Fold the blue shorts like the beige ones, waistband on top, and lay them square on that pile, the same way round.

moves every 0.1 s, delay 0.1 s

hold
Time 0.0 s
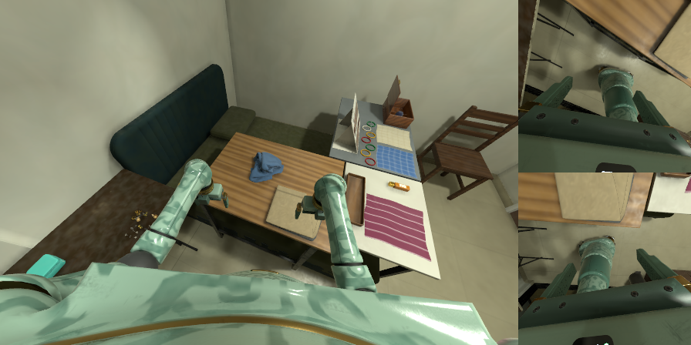C553 R548665316500600501600500492110e551617243 L448667329500600499600499492110e427614261

Re505500500
Re514501501
Re519501502
hold
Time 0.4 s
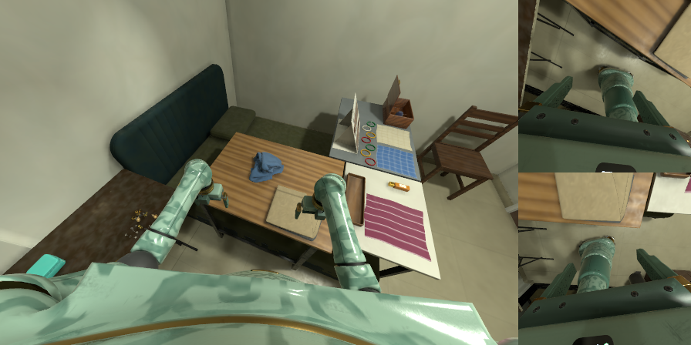C553 R548665316500600501600500491110e554617243 L448667330500600499600499492110e427614261

hold
hold
hold
B502502499
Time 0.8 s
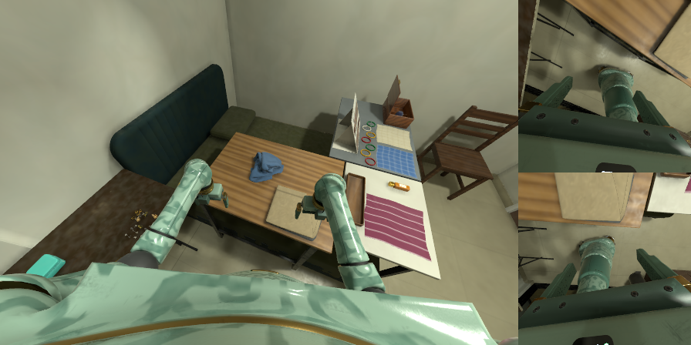C553 R548665316500600501600500491110e556617244 L448667330501600499600499492110e427614261

B505506497
B510511493
B515515490
B520520487
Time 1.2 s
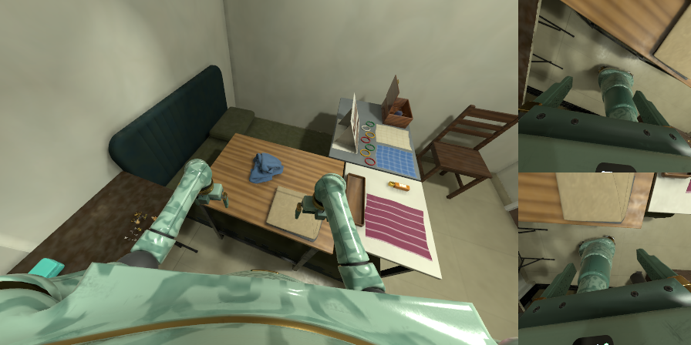C552 R548665316500600501600500491110e556617244 L448667330500600500600500492110e427614261

B524524485
B527527484
B529529482
B530530481
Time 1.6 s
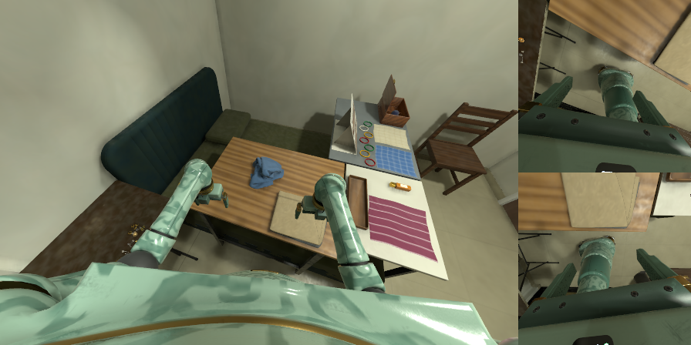C553 R548665316500600501600500491110e557617242 L448667330500600499600500492110e428614259

B530530481
B529530482
B528528482
B525526484
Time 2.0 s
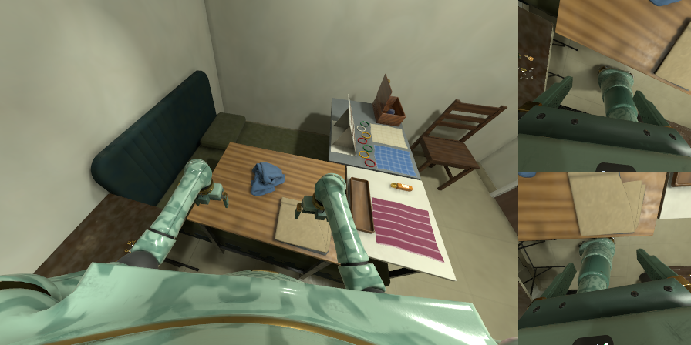C553 R548665316500600501600500491110e558617242 L448667329500600499600499492110e428614259

B522523486
B518519489
B514514491
B509509494
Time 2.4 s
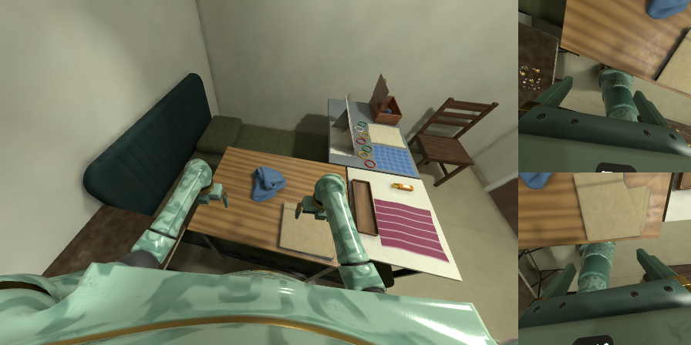C553 R548665316500600500600500491110e557617243 L449667329501600499600499492110e428614259

hold
hold
B501501500
B502502499
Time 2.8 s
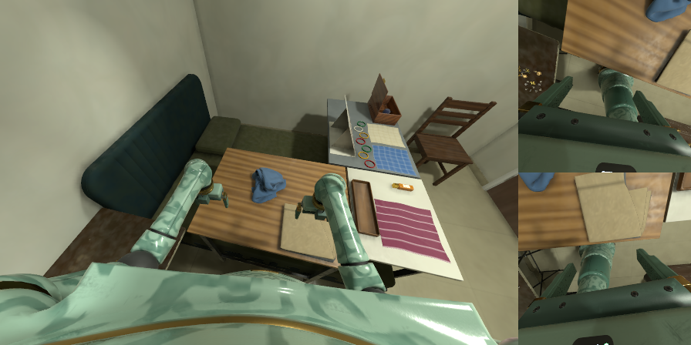C553 R548665316500600501600500491110e556617244 L448667330500600499600499492110e427614261

B502502498
B503503498
B504504498
B504504498
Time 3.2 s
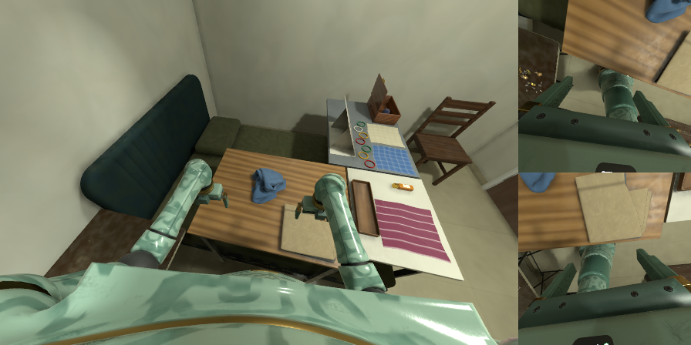C553 R548665316500600501600500491110e556617244 L448667329500600499600499492110e427614261

L500499499 B504504497
B505505497
B506506496
B506507496
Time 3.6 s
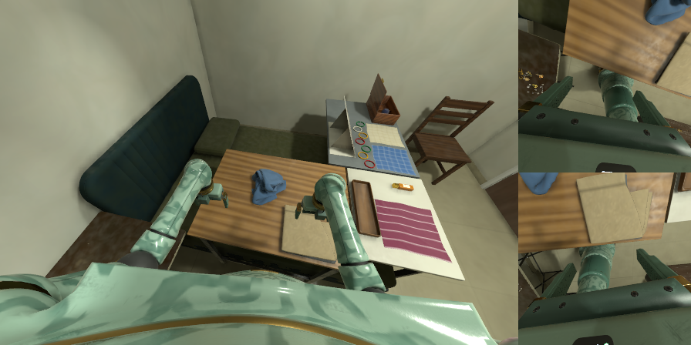C553 R548665316500600501600500491110e556617244 L448667329500600499600500492110e427614261

B506507496
B507507496
B507507495
B507507495
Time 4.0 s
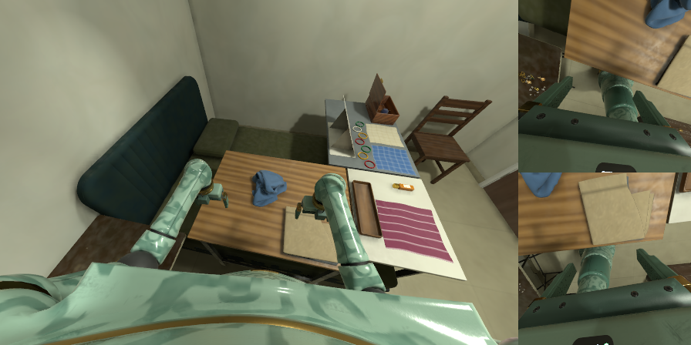C553 R548665316500600501600500491110e557617244 L448667329501600499600499492110e427614260

B507508495
B508508496
B508508496
B508508495
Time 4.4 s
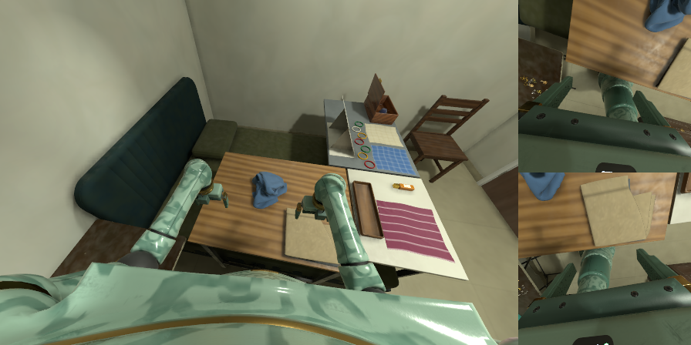C553 R548665316500600501600500491110e557617243 L448667329500600499600499492110e427614260

B507508495
B507507495
B507507495
B507507495
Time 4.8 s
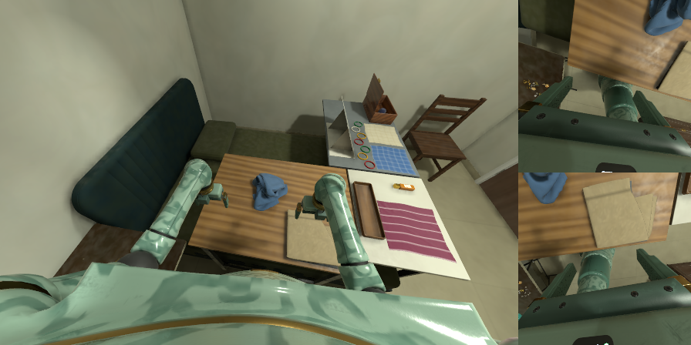C553 R548665316500600501600500491110e556617244 L448667329500600499600499492110e427614261

B507507496
B507507496
B506507496
B505506497
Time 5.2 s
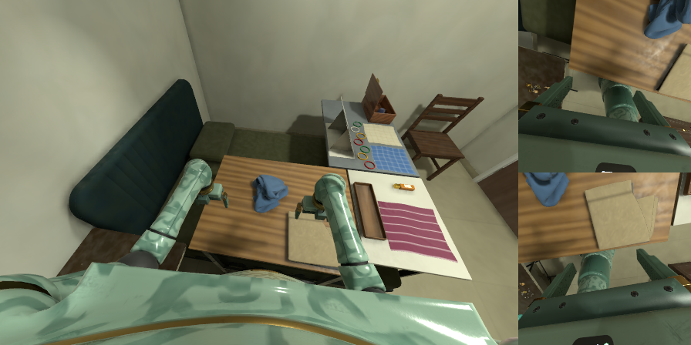C553 R548665316500600501600500491110e557617243 L448667329500600499600499492110e427614260

R500499499 B505505497
B505505497
B504504497
B503503498
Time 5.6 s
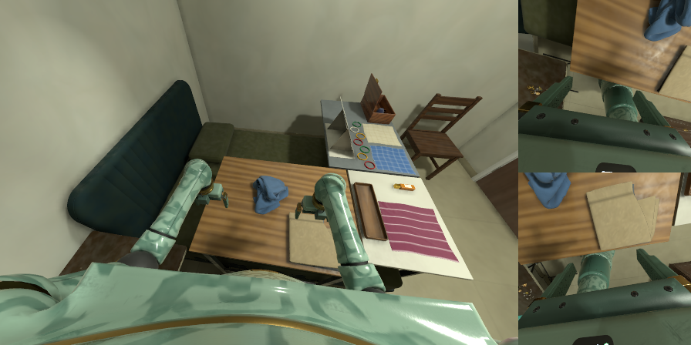C553 R548665316500600501600500491110e556617244 L448667329500600499600499492110e427614261

B503503498
hold
B501502499
hold
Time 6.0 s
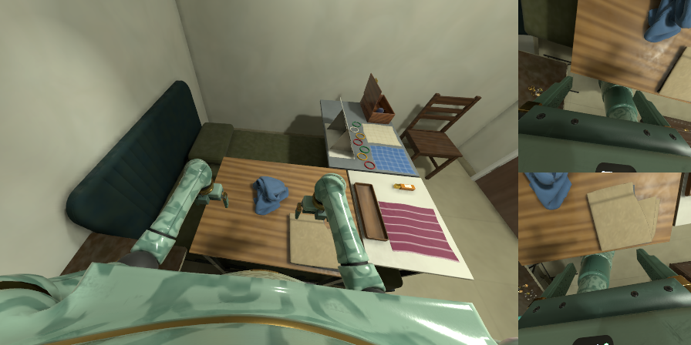C553 R548665316500600501600500491110e556617243 L448667329501600499600499492110e427614261

hold
hold
hold
hold
hold
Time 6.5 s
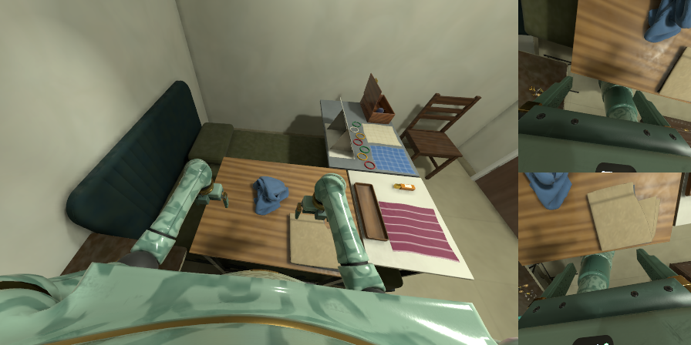C553 R548665316500600501600500491110e556617244 L448667329500600499600499492110e427614261

hold
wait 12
R500501500 L500501500
R500504500e500505500 L500504500e502505499
R500510500e500511500 L500510500e504512499
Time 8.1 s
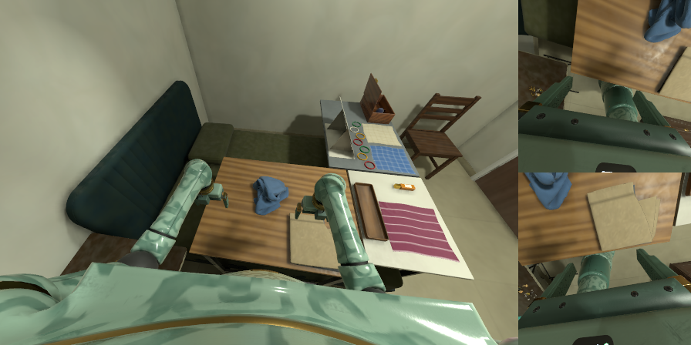C553 R548665316500600501600500491110e556617244 L448667330501600499600499492110e427614261

R500516499e499517500 L500516499e505518498
R500521499e500520500 L500521499e505521498
R500526500e502521500 L500526500e504522499
R500526500e502521500 L500525500e503522499
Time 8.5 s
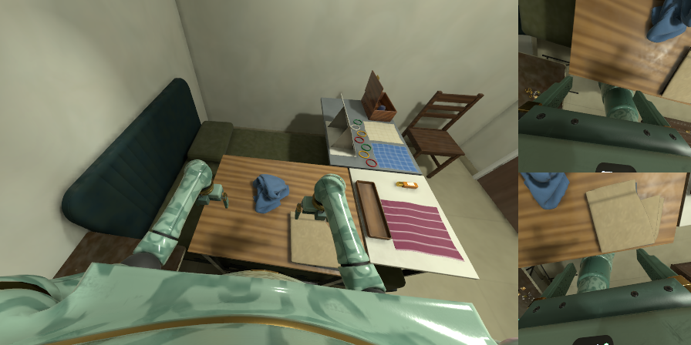C553 R548666316500600501600500491110e556616243 L448668329501600499600499492110e428614260

R500522500e501521500 L500521500e503521499
R500520500e500521500 L500520500e503521499
R500520499e500521500 L500521499e503521499
R500519499e500521500 L500519499e504521499
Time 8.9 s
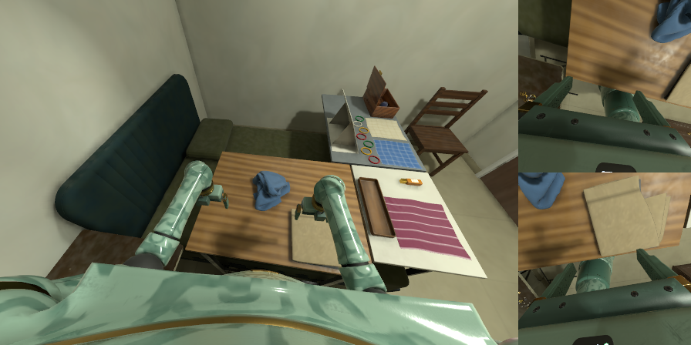C553 R548667316500600501600500491110e557616243 L448669329501600499600499492110e430614260

R500519500e500521500 L500519500e504521499
R500520500e500521500 L500520500e504521500
R500520500e500521500 L500521500e503521499
R500520500e499521500 L500520499e504522499
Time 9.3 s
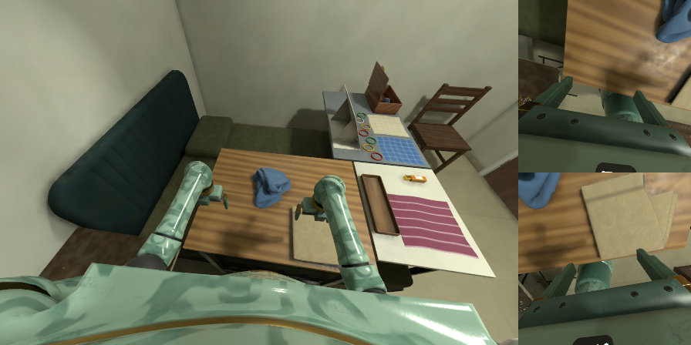C553 R548666315500600501600500491110e557616243 L448669329500600499600499492110e431614259

R500520500e499521500 L500520499e504522499
R500520499e500521500 L500520500e505522499
R500520499e500521500 L500521500e506522499
R500521500e500521500 L500520500e507522499
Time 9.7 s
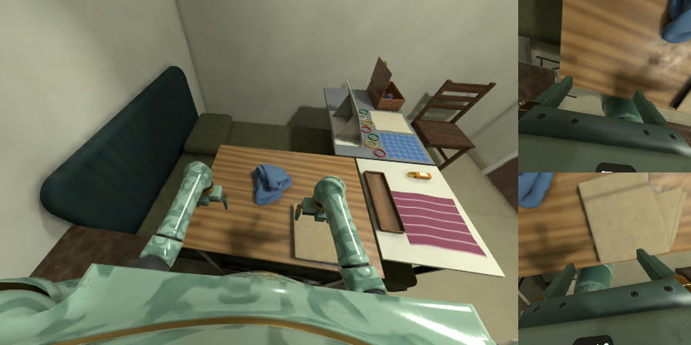C553 R548666315500600501600500491110e557616243 L448669329501600499600499492110e433614258

R500517500e498521500 L500517500e508522499
R500511500e497519500 L500512500e510520499
R500505499 Le510511498
hold
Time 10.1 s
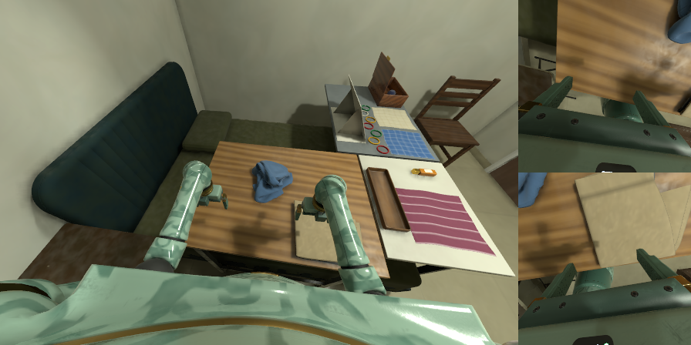C553 R548664314500600501600500492110e556616242 L448667328501600499600499492110e436615257

R500500500
L500501499
hold
hold
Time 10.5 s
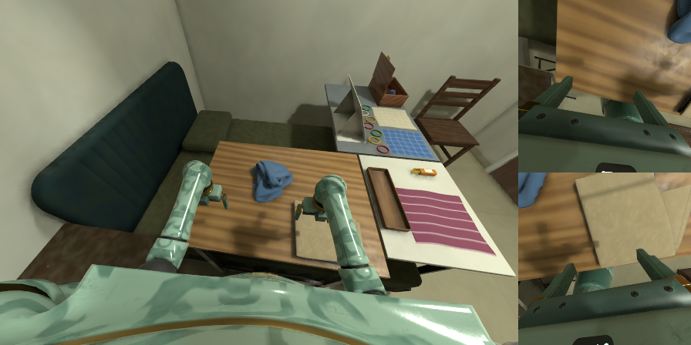C553 R548664314500600501600500491110e556617242 L448667328501600499600499492110e438616257

R499500503501498500500 L503499503501502500500
R496499509501496500500 L506498507501505500500
R493498517502492500500 L511497514502509499500
R490497523503489501500 L515495520503513498500
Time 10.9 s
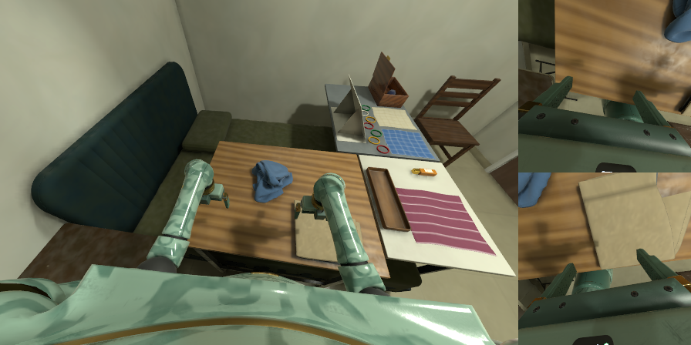C553 R547664317500600502600500496110e556617244 L450667330501600500599499487110e438616258

R490497526504487501500 L517495522504515498500
R489496526504487501500 L518494522504515499500
R489496526504487501500 L519494522504515499500
R489496526504487501500 L519494522504515498500
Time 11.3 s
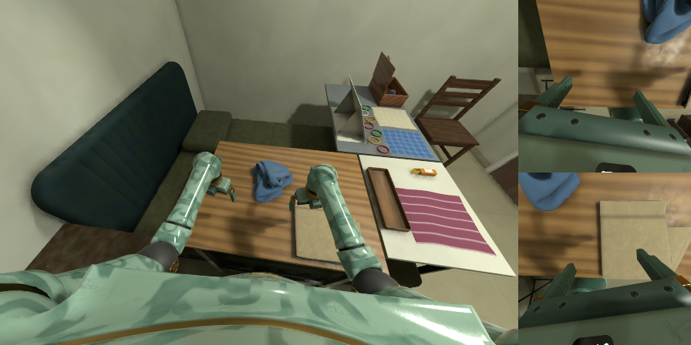C553 R542663328498600507599501515110e558614252 L457664340503600505594499465110e437613266

R490496526504487501500 L518495522504514498500
R489496526505487501500 L518494522504514498500
R489496526505487501500 L518494522504515498500
R489496526504488501500 L518494521504515498500
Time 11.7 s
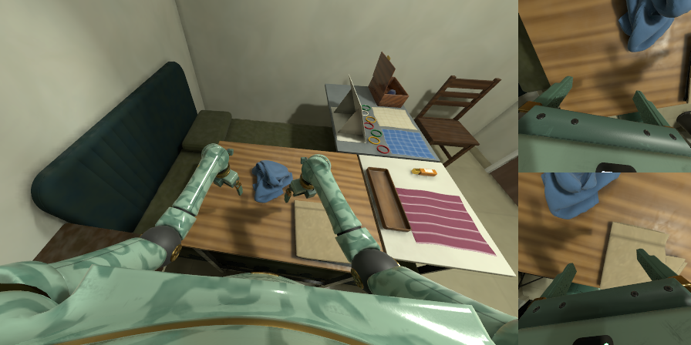C553 R538662339495599512594500533110e559610262 L465662349508599510584499446110e438609274

R491497521503490501500 L515495517504512498500
R493498515503493501500 L511497512503509499500
R496498508502496501500 L506498506
hold
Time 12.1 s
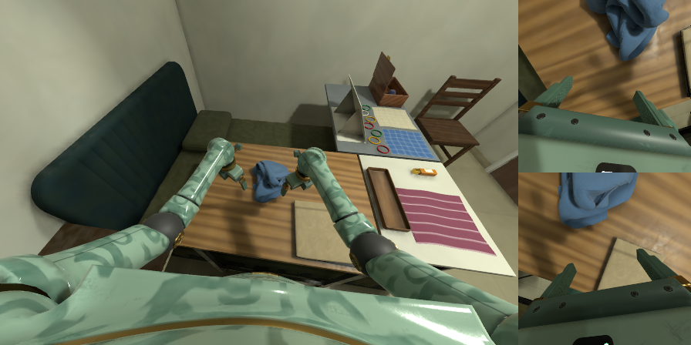C553 R534661347493599515589500546110e559606269 L471661356511599512574500433110e440605281

hold
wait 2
L500499500
Re501503501 Le499503500
Re501506501 Le499507500
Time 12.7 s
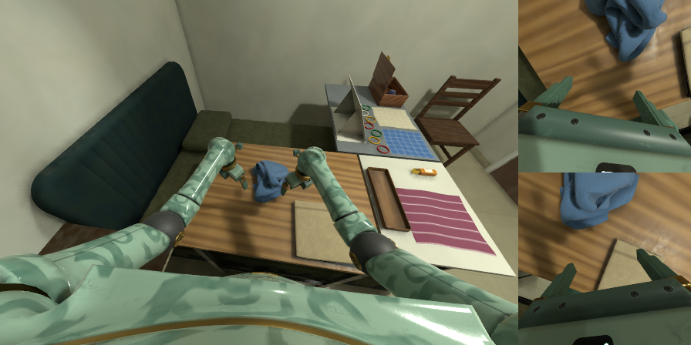C553 R534660348492598515589500546110e559605270 L471660356511599513574500433110e440604281

R500499500e500510500 Le500510500
Re499512500 Le501512500
Re499514501 Le501515500
Re499516501 Le502517500
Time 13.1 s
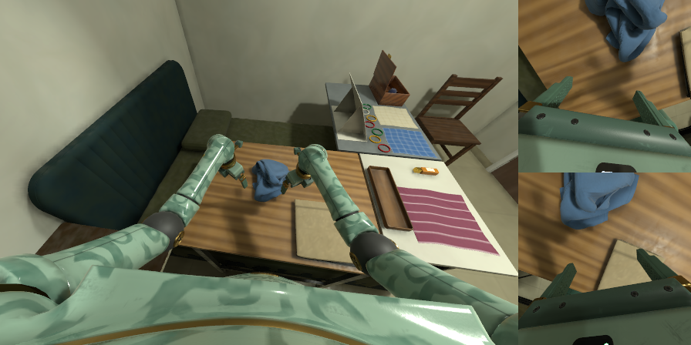C553 R534657348492598515589500546110e559605269 L471657356511599513574500433110e440604281

Re498518502 Le503518501
R500499500e497519502 Le503519501
Re496520503 Le504520502
Re496520503 Le505521502
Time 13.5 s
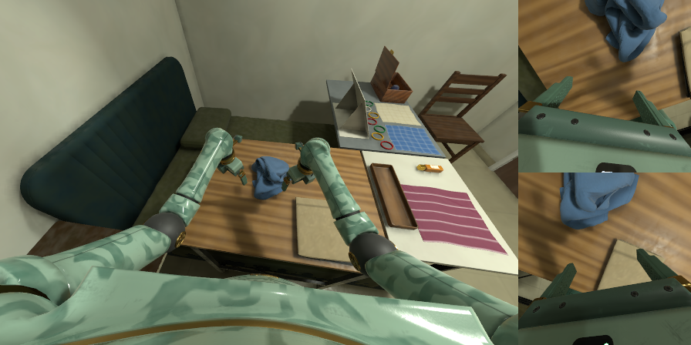C553 R534648347492598516589500546110e558607269 L471648355511599513574500433110e441606281

Re495520504 Le506520503
Re494520504 Le507520503
Re493520505 Le508520504
Re492520505 L500499499e509520504
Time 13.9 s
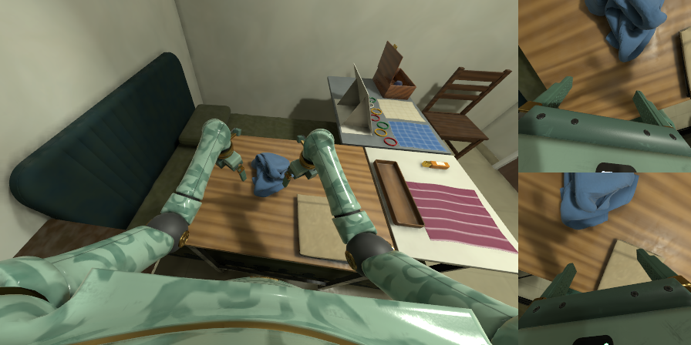C553 R534640345492598516589500546110e556605269 L471640354511599513574500433110e443604280

Re491519506 Le510519504
R501500500e490519506 Le511519504
Re489517506 Le512517504
Re489515505 L500500500e512514504
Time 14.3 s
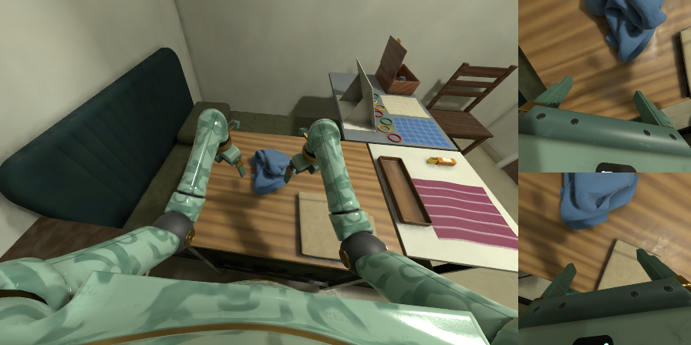C553 R534631344492598516589500546110e552605270 L471631352511599513574500433110e447604280

Re489512504 L500500500e511512503
Re490510504 Le510510502
L500501499e509507502
Le506505501
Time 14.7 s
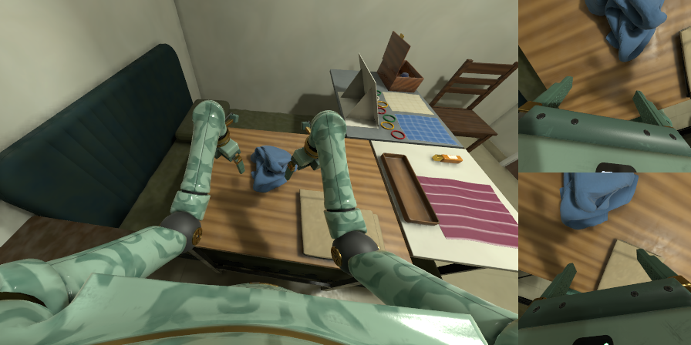C553 R534624342492598515589500546110e547604270 L471624350511599513574500433110e453603280

R500501499
R500501499
hold
hold
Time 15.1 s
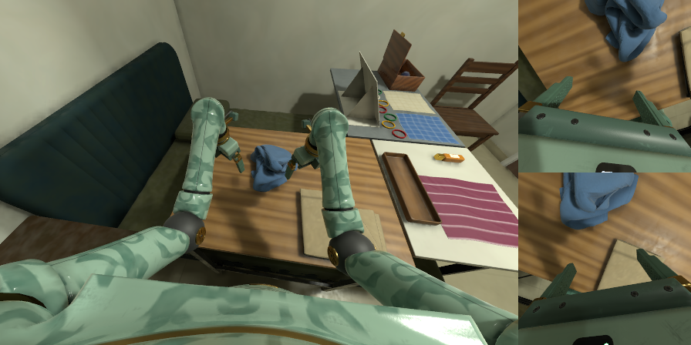C553 R534623342492598515589500546110e546603270 L471623350511599513574500433110e453602280

R503500500502500501500 L503504507501498499496
R507499500505500503500 L506508516503496498486
R511497501509500505500 L509514527506492496500
R515496501512500506500 L512518535508490495490
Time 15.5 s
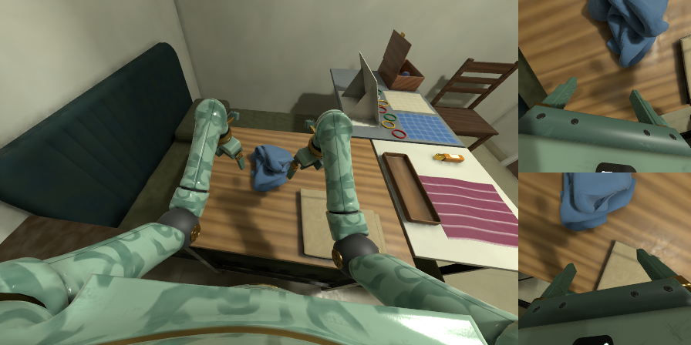C553 R536622342489597520589500546110e548605269 L472625355512598516577501436096e450602282

R516496500513500507500 L513519540508489495500
R517496500513500507500 L513519540509488494490
R517496500513500507500 L513519540509488494500
R516496500513500507500 L512519539509489495495
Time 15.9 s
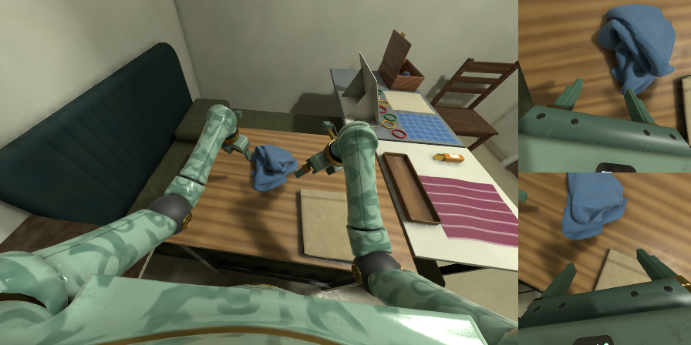C553 R542621342480590538589500546110e559609261 L478634371516595529587501450076e445597288

R512496500511500506500 L510514532507491496500
R509497500508501504500 L507510521506493497500
L503505511
hold
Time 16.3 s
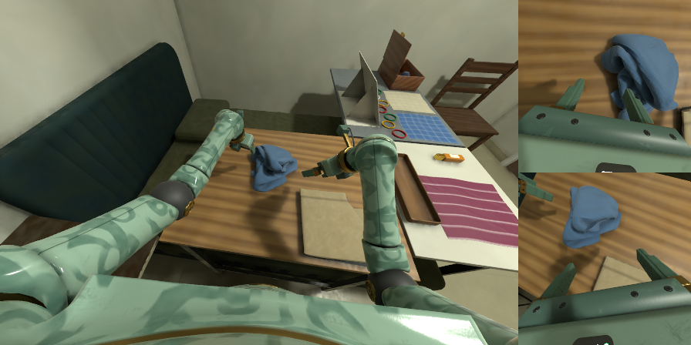C553 R547619342474582551589500546110e566613254 L481640383516591538592501461071e447591294

R500499500 L500499500501500499500
hold
hold
hold
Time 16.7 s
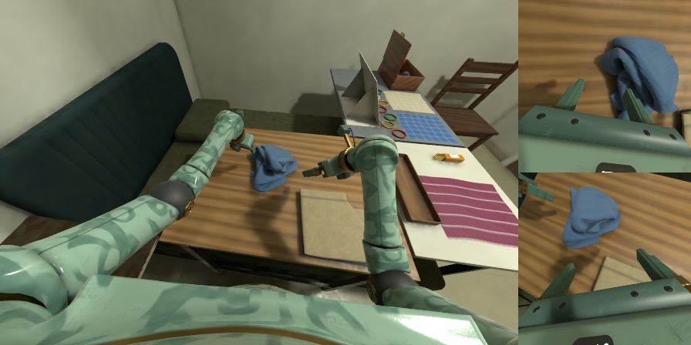C553 R547619342474582551589500546110e566613253 L481640383516590539592500461071e447591294

L500499500
R500499500e499505504 Le500506501
Re499510507 Le500512501
R500499500e499513509 Le500517502
Re499513510 L500498500e501517502
